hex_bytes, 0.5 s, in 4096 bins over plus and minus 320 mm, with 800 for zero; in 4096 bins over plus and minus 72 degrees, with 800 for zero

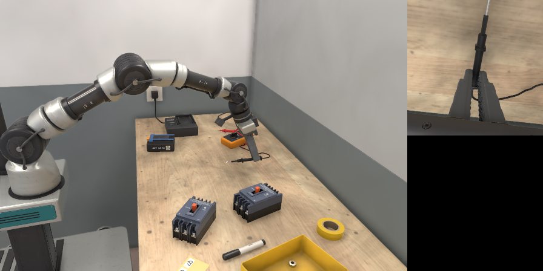R 197 558 1085, 34 94 6, -17 0 99, 10. Camera 617, 0 40 92, 100 0 0

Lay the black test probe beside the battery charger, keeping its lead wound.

6B89EA69A7A36DE768FFF
